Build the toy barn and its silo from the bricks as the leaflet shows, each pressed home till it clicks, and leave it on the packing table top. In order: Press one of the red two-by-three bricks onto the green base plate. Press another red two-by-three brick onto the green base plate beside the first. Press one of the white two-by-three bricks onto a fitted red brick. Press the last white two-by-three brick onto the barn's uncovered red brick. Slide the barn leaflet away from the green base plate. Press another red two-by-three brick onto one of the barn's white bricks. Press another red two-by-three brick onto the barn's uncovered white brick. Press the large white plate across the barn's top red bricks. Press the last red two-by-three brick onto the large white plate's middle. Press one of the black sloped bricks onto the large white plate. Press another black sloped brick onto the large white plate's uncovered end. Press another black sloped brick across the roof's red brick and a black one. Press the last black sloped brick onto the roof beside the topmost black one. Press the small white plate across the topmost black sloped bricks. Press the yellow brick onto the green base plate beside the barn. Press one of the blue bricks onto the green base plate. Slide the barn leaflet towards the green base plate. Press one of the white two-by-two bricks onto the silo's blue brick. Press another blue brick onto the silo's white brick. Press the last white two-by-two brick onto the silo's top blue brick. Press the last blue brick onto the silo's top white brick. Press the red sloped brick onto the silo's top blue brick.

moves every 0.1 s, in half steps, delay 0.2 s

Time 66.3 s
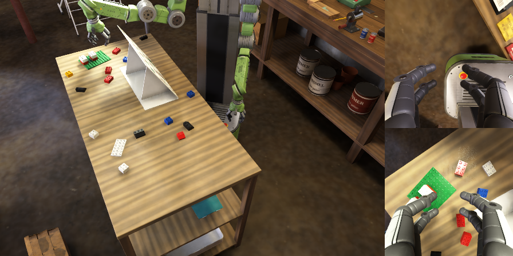C547 R363731633499597522600502496044t518470647i518530647m482530647r482470646e434691644 L566854594500600500403500525049t518533646i518467646m482467646r482533646e579745654

B547543500
B549544500
B551546500
B552547500
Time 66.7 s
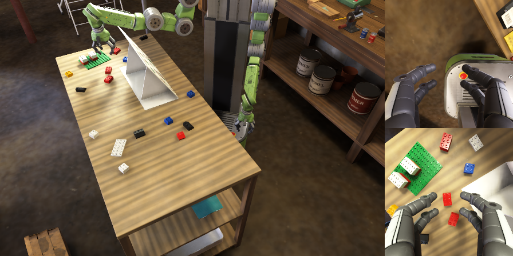C547 R377731608499597522600502496044t518470647i518530647m482530647r482470646e447691619 L579854569500600500403500525049t518533646i518467646m482467646r482533646e592745629

B553548499
B554548499
B554549500
B555550500
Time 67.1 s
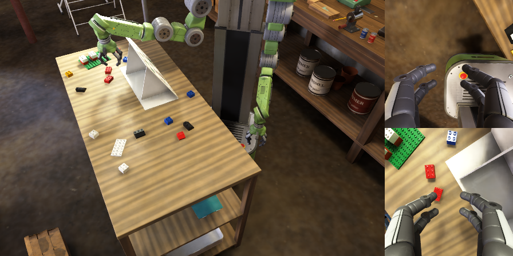C547 R389731584499597523600502495044t518470647i518530647m482530647r482470646e461691591 L592854545500600500403500525049t518533646i518467646m482467646r482533646e606745601

B555550500
B554549500
R502498501 B553548500
B553547500
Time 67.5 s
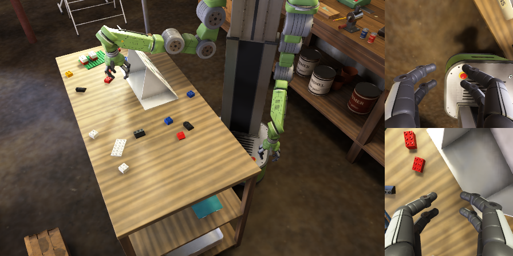C547 R406731551499597523600502495044t518470647i518530647m482530647r482470646e476691562 L609854512500600500403500525049t518533646i518467646m482467646r482533646e621745572

B552547500
B550546500
B548544499
B546541499
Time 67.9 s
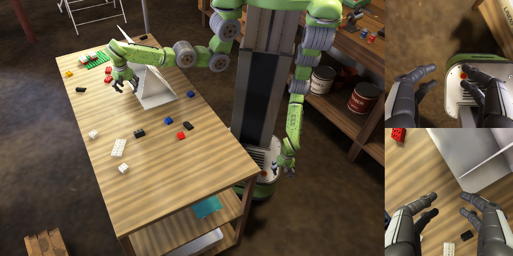C547 R418731527499597523600502495044t518470647i518530647m482530647r482470646e490691535 L621854488500600500403500525049t518533646i518467646m482467646r482533646e636745545

B544540500
B542538500
B539535500
B536532500
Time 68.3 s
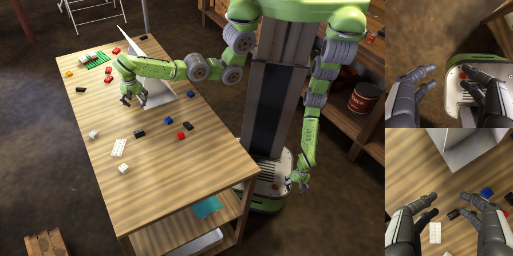C547 R432731501499597523600502495044t518470647i518530647m482530647r482470646e502691512 L635854461500600500403500525049t518533646i518467646m482467646r482533646e648745521

B533530500
B530527500
B527524500
B523521500
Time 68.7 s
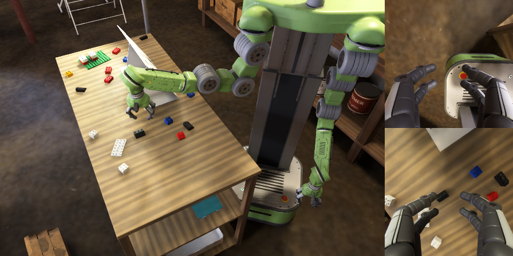C547 R441731483499597523600502495044t518470647i518530647m482530647r482470646e512691494 L644854444500600500403500525049t518533646i518467646m482467646r482533646e657745504

B519518500
B515514500
B512510500
B508507500
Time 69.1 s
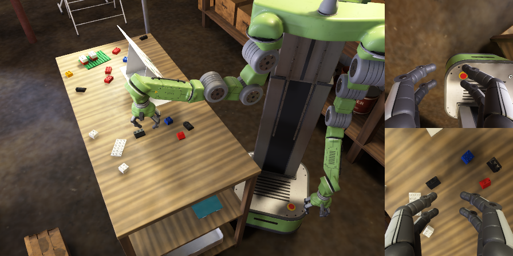C547 R447731472499597523600502495044t518470647i518530647m482530647r482470646e517691484 L650854433500600500403500525049t518533646i518467646m482467646r482533646e662745493

B504504500
hold
hold
hold
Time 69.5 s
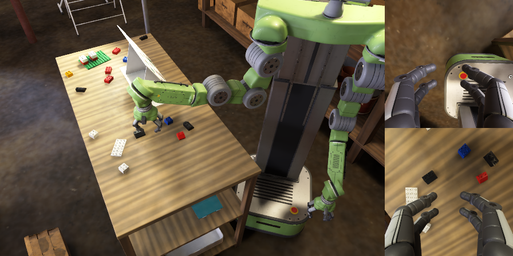C547 R448731470499597523600502495044t518470647i518530647m482530647r482470646e518691481 L651854430500600500403500525049t518533646i518467646m482467646r482533646e664745490

hold
hold
hold
hold
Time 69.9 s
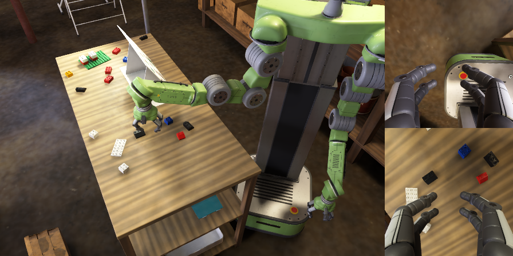C547 R448731470499597523600502495044t518470647i518530647m482530647r482470646e518691481 L651854431500600500403500525049t518533646i518467646m482467646r482533646e664745490

hold
R508500523506522507500
R511502547514544513500
R516504564517558519500
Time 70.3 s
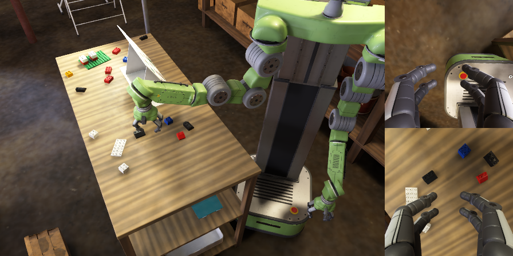C547 R448731472499597524599504489044t518470647i518530647m482530647r482470646e519692481 L651854430500600500403500525049t518533646i518467646m482467646r482533646e664745490

R518504574518566522500
R519506578521570526500
R517506578522570530500
R517506576520568532500
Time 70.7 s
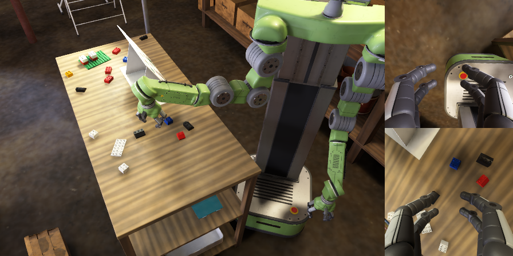C547 R452732487498593538581524446044t518470647i518530647m482530647r482470646e523697485 L651854431500600500403500525049t518533646i518467646m482467646r482533646e664745490

R517508578521566534500
R517508576522564538500
R519506576522564540500
R519506576521562542500e522536515
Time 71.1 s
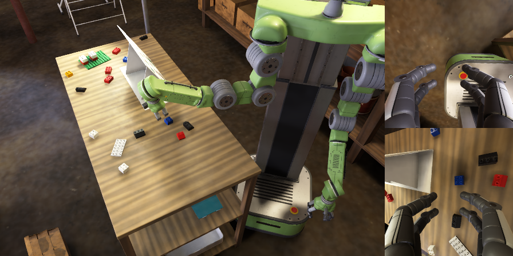C547 R455734505497585553536550421044t518470647i518530647m482530647r482470646e527706488 L651854431500600500403500525049t518533646i518467646m482467646r482533646e664745490

R517508578522560546500e523534517 Le500500502
R517506576520558549500
R517506576519556551500
R517508576519554553500
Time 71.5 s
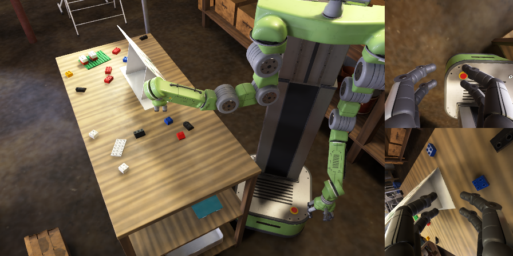C547 R458735522497575566479564426044t518470647i518530647m482530647r482470646e532715492 L651854431500600500403500525049t518533646i518467646m482467646r482533646e664745491

R518508574522550554500
R516506564518542549500
R512504551513532538500
R507502527507516521500
